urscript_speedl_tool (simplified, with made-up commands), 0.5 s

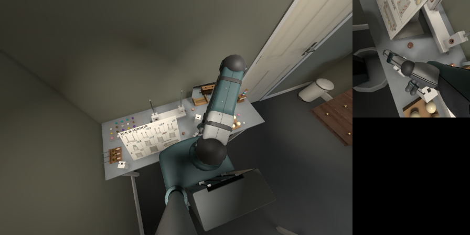R 232 918 336, 44 80 -41, -58 60 55, 0, tips 108 38 70, 20 37 112, 5 40 110. Base. Head -18 62. Camera 1028, 0 88 47, 100 0 0

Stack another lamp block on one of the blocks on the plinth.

speedl(in_tool([0.002, 0.037, 0.096, 0.00, 0.01, 0.00]), a=5)
rq_move(254)
set_thumb([0.000, 0.000, 0.000])
set_index([0.000, 0.000, 0.000])
set_middle([0.000, 0.000, 0.000])
set_base([0.000, 0.000, 0.000])
set_head([0.00, 0.00])
